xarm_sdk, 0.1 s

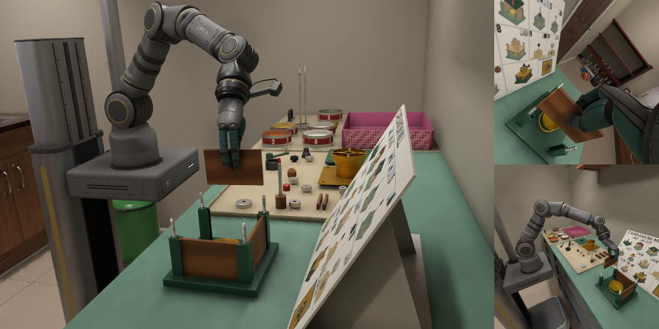R 466 -333 985, 0 -7 -100, 2 -100 7, 0, tips 13 34 104, 20 46 105, 5 46 106. Base. Camera 707 -1046 1203, -28 92 -29, 96 27 -6
arm.set_servo_cartesian([465.8, -332.7, 984.6, 176.0, 0.2, 1.2])
arm.set_gripper_position(0)
arm.move_thumb(12.5, 34.5, 104.1)
arm.move_index(19.8, 46.4, 105.0)
arm.move_middle(5.1, 46.3, 105.5)
base.move(0.0, 0.0, 0.0)

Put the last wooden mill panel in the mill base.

arm.set_servo_cartesian([460.8, -335.7, 975.3, 176.1, 0.7, -0.8])
arm.set_gripper_position(6)
arm.move_thumb(18.6, 72.6, 78.1)
arm.move_index(15.8, 26.3, 93.7)
arm.move_middle(3.0, 24.3, 90.5)
